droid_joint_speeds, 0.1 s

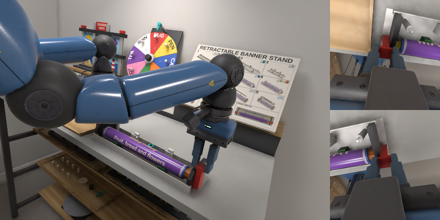R joints 33 28 79 0 -106 -31, 518 -495 1000, 1 -1 -100, -2 -100 0, 25. L joints -36 34 68 0 -102 35, 526 -113 999, 0 0 -100, -2 -100 0, 25. Torso joints 805. Base. Camera 110 -604 1258, 82 48 -32, 54 -83 15

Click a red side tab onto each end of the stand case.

[-0.01, 0.01, -0.14, 0.00, 0.12, 0.01, 0.86, 0.00, 0.00, -0.10, 0.00, 0.10, 0.00, 0.86, 0.000, 0.000, 0.000, 0.00]
